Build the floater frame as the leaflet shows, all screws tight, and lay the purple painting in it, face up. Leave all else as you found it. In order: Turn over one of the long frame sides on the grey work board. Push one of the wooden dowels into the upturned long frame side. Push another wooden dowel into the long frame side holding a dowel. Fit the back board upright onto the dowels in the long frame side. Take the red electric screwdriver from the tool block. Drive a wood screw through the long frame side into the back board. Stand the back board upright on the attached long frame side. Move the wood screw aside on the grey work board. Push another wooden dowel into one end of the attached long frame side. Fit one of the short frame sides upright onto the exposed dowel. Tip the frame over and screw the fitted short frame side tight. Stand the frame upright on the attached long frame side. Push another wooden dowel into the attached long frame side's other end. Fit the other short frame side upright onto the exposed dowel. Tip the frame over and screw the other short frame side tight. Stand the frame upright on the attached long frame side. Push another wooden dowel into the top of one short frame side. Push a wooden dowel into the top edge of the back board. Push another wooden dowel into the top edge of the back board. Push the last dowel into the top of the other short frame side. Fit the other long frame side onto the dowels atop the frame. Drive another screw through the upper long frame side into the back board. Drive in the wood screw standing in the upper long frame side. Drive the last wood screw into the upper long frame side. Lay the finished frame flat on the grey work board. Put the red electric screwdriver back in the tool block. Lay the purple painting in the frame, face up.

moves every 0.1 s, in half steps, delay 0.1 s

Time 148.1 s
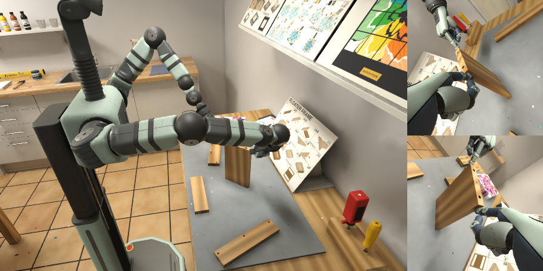C531 R544649445500600500487500599000t528565580i530600599m505534554r492532550e482582401 L501648489499600500414499552000t527434579i525400599m505466553r491468549e445545529

R505494493i496499500 L490494507
R505492493i495496502 L490492507
R502494495i496496502 L491496505i499506503
Li499508504
Ri500499500 Li499508504
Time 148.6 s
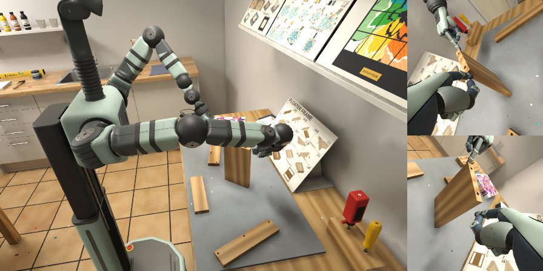C531 R546648443500600500486500599000t528565580i525594602m505534554r492532550e483585401 L500647490499600500414499551000t527434579i525400598m505466553r491468549e443544532

L496498502
Ri500499500
Ri500502499 Li500501500
hold
R495498498
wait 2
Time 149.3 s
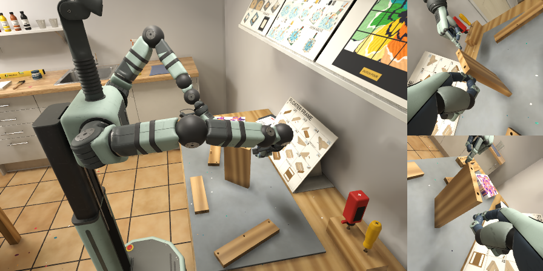C531 R546648443500600500486500599000t528565580i524589604m505534554r492532550e483585401 L499647491499600500414499551000t527434579i524408602m505466553r491468549e443544532

hold
R496476500 L491476505
R493454499 L483450511
R488436495500504500500 L480438513
R483434484500510500500 L477442512
R475446470500522500500 L486462508
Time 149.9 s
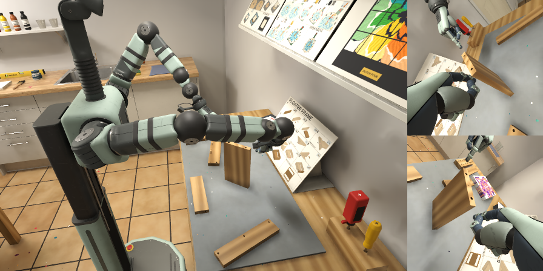C531 R546641443499600500487500599000t528565580i524589604m505534554r492532550e482579400 L497639492499600500414499551000t527434579i524408602m505466553r491468549e436539534

R466468457500532500500
R462478450500538500500
R461480448500538500500
R459480449500538500500
R458480452500538500500e449458443 L496498500
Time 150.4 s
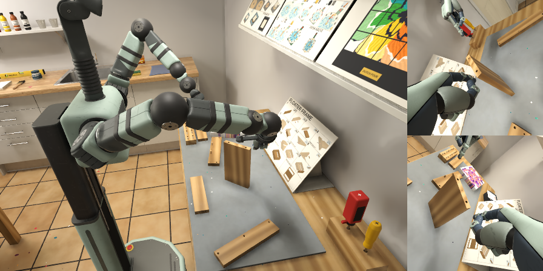C531 R538631432500600500515500599000t528565580i524589604m505534554r492532550e471560386 L496635493499600500414499551000t527434579i524408602m505466553r491468549e432537535

R458478452500538500500
R458478452500538500500
R459480449500538500500
R461480448500538500500
R460480451500538500500
